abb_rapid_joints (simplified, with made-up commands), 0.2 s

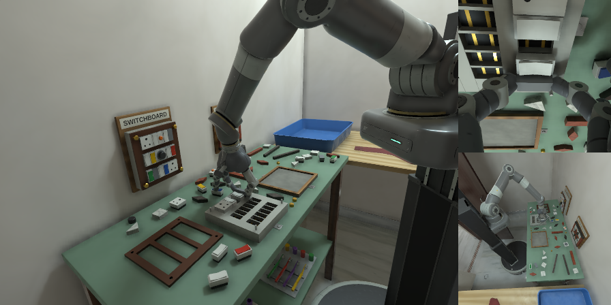R joints -28 62 -50 109 40 46 -23, 520 -164 881, -12 -22 -97, 79 -62 4, 39, tips 0 -33 176, 30 94 177, 0 30 177, -30 95 176. Torso joints 870. Base. Camera 532 603 1291, 2 -94 -33, -100 0 -8
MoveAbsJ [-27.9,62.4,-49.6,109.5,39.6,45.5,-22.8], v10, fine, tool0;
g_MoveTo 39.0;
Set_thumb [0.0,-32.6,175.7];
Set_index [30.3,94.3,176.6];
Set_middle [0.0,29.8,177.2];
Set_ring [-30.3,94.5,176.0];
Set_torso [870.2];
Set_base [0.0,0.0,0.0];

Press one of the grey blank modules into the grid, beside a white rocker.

MoveAbsJ [-27.9,62.7,-49.3,109.3,39.9,45.4,-22.7], v20, fine, tool0;
g_MoveTo 24.1;
Set_thumb [0.0,-25.6,173.7];
Set_index [30.3,94.2,176.7];
Set_middle [0.0,19.8,175.2];
Set_ring [-30.3,94.3,176.1];
Set_base [0.1,0.0,0.0];
